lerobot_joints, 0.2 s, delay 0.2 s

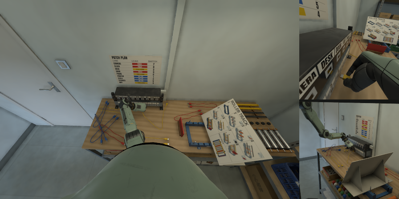R joints -24 29 53 -45 -82 133, 709 101 76, 45 -3 -89, -5 -100 1, 2, tips 21 42 148, 21 71 150, 8 54 75, -14 52 67. Torso joints 824. Base. Head 2 51. Camera 106 3 948, 63 3 -78, 4 -100 0
{"j1.pos": -24.3, "j2.pos": 29.1, "j3.pos": 53.4, "j4.pos": -45.5, "j5.pos": -82.2, "j6.pos": 132.9, "grip.pos": 2, "thumb_x.pos": 20.8, "thumb_y.pos": 41.9, "thumb_z.pos": 148.5, "index_x.pos": 21.2, "index_y.pos": 71.4, "index_z.pos": 150.1, "middle_x.pos": 8.1, "middle_y.pos": 54.3, "middle_z.pos": 75.2, "ring_x.pos": -13.5, "ring_y.pos": 52.3, "ring_z.pos": 66.6, "t1.pos": 823.8, "forward.pos": 0.0, "left.pos": 0.0, "turn_left.pos": 0.0, "pan.pos": 2.4, "tilt.pos": 51.0}

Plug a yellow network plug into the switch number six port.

{"j1.pos": -23.7, "j2.pos": 32.1, "j3.pos": 47.9, "j4.pos": -45.7, "j5.pos": -80.4, "j6.pos": 134.4, "grip.pos": 0, "thumb_x.pos": 23.1, "thumb_y.pos": 55.2, "thumb_z.pos": 144.4, "index_x.pos": 23.4, "index_y.pos": 57.6, "index_z.pos": 145.7, "middle_x.pos": 8.0, "middle_y.pos": 54.3, "middle_z.pos": 75.4, "ring_x.pos": -13.5, "ring_y.pos": 51.9, "ring_z.pos": 67.0, "t1.pos": 823.8, "forward.pos": 0.1, "left.pos": 0.0, "turn_left.pos": 0.0, "pan.pos": 2.4, "tilt.pos": 51.0}
